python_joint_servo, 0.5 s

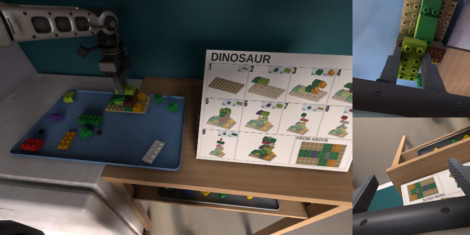R joints 12 125 5 134 -53 79 -142, 267 -303 232, 0 0 -100, 0 100 0, 110. L joints 104 48 -114 77 -77 80 124, 523 323 99, 0 0 -100, 99 15 0, 30. Torso joints 408. Base. Head 15 46. Camera 118 20 432, 67 18 -72, 26 -97 0
right.servo_j([0.216, 2.175, 0.084, 2.341, -0.922, 1.385, -2.474])
right.gripper.move(0.110)
left.servo_j([1.816, 0.832, -1.984, 1.338, -1.350, 1.389, 2.172])
left.gripper.move(0.030)
torso.move(0.408)
base.move(0.000, 0.000, 0.000)
head.move(0.260, 0.801)

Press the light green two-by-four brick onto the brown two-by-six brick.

left.servo_j([1.749, 0.763, -1.976, 1.211, -1.345, 1.356, 2.127])
left.gripper.move(0.021)
